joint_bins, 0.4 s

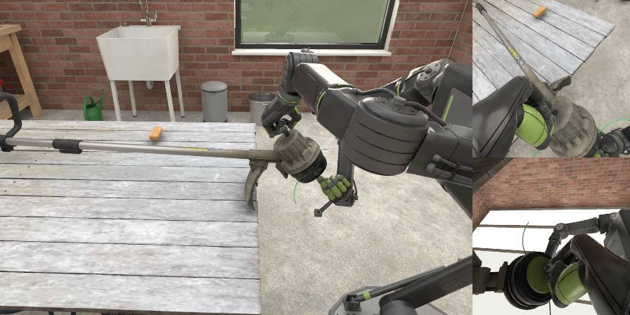R joints 38 49 -113 93 -129 -97 44, 330 -177 89, 66 -2 75, -14 98 15, 0, tips 21 44 80, 16 54 126, 6 43 75, -10 40 66, -22 39 60. L joints 102 0 -91 79 -84 66 -116, 429 -182 226, -42 -19 -89, -85 43 32, 0, tips 21 -44 80, 17 -51 125, 6 -43 74, -10 -40 66, -22 -39 60. Torso joints 336. Camera 538 591 620, 3 -85 -52, -100 -4 0

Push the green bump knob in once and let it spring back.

128 131 128 131 127 128 128 0 128 128 128 129 125 127 128 128 128 128 128 128 128 128 128 128 127 129 126 129 129 127 0 128 128 128 129 129 127 128 128 128 128 128 128 128 128 128 128
